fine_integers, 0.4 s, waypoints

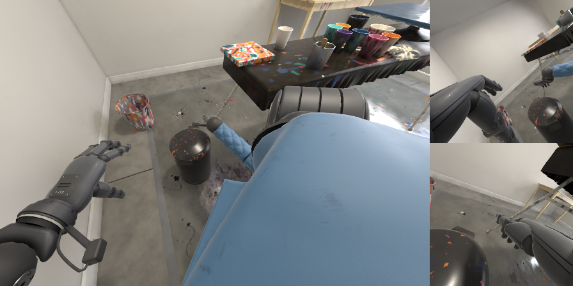R 492 -594 426, 23 -9 -97, 19 -97 13, 0, tips 67 95 79, 27 81 105, 6 85 111, -16 79 105. L 516 -128 717, 19 -49 -85, -37 77 -52, 96, tips 17 13 122, 29 -106 123, 6 -107 125, -18 -107 121. Camera 235 -70 1046, 24 -56 -79, -92 -39 0
49156,-59367,42552,29930,3114,3378,0,6660,9483,7920,2724,8099,10462,560,8513,11070,-1578,7889,10531,51570,-12818,71725,-6344,28803,-8208,9600,1685,1264,12196,2906,-10598,12349,560,-10690,12459,-1799,-10702,12099

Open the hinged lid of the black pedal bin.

49210,-59441,37986,29871,3102,3518,0,6604,9538,7939,2770,8149,10501,560,8499,11065,-1606,7873,10527,51400,-12781,67184,-6303,28752,-8175,9600,1684,1261,12197,2905,-10594,12350,560,-10685,12460,-1800,-10704,12098
